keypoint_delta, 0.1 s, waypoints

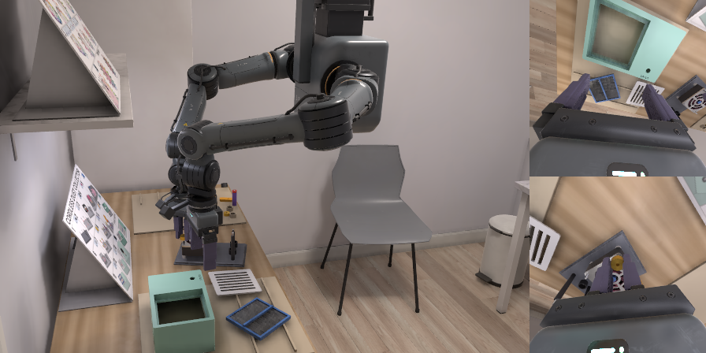R -233 740 1383, 0 100 0, -92 0 40, 22. L -133 615 1055, 0 100 0, -41 0 91, 94. Base. Camera 1653, 1 36 93, 100 -2 0

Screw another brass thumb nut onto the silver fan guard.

R500506503481500508521500491 L501500500497499500499500500 B500500500
